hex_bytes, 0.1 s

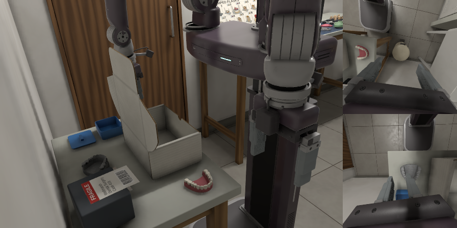R -163 396 938, 10 99 8, 61 0 -79, 34. L 166 324 410, 1 100 0, 46 0 -89, 94. Base. Camera 1346, -4 46 89, 100 8 0

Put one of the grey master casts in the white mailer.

7D58318388078017D9A3A800800800800800800000800800800
